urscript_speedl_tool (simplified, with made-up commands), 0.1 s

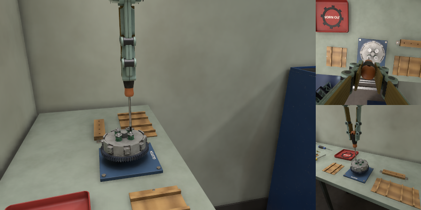R -76 118 632, -1 100 0, -19 0 98, 31. Base. Camera 395, 0 32 95, 100 0 0

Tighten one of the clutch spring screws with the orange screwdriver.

speedl(in_tool([0.000, 0.000, 0.000, 0.02, -0.06, -1.55]), a=5)
rq_move(224)
set_base([0.000, 0.000, 0.00])
